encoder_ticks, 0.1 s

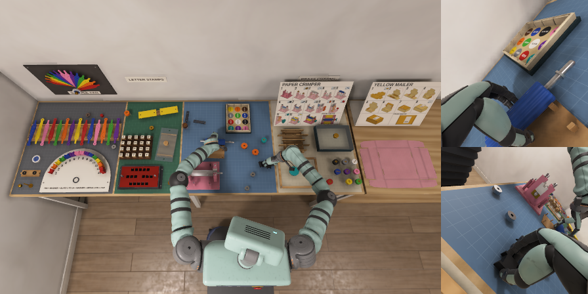R joints 61 52 -55 73 130 -79 -48, 544 -197 16, 0 0 -100, -3 100 0, 19, tips 13 23 104, 20 54 105, 6 54 105. L joints 89 33 -95 56 79 -48 71, 696 128 24, 0 0 -100, -100 4 0, 46, tips 13 -10 104, 20 -69 105, 5 -69 106. Torso joints 219. Base. Camera 111 99 1420, 37 0 -93, 0 -100 0
2744,2636,1420,2884,3525,1154,1497,19,13,23,104,20,54,105,6,54,105,3060,2428,963,2689,2943,1504,2852,46,13,-10,104,20,-69,105,5,-69,106,219,0,0,2048

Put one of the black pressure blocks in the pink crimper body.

2745,2635,1418,2884,3524,1153,1498,3,14,38,100,19,46,103,5,47,103,3059,2426,963,2685,2944,1505,2850,38,13,-14,104,20,-64,105,5,-64,106,219,0,0,2048
